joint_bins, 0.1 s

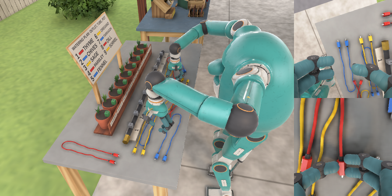R joints 60 62 -60 114 73 -85 -138, 404 -220 7, 0 0 -100, -94 -35 0, 7, tips 0 -14 130, 12 10 131, -12 10 130. L joints 74 105 -55 114 -73 90 11, 369 418 231, 2 1 -100, 94 -34 2, 26, tips 0 22 129, 12 -21 130, -12 -21 130. Torso joints 474. Base. Camera 190 1028 933, 25 -72 -65, -96 -25 -8

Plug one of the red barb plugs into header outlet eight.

133 130 128 133 125 122 130 0 128 128 128 128 128 128 128 128 128 128 128 128 128 128 128 128 53 128 128 128 128 128 128 128 128 128 128 128 128 128
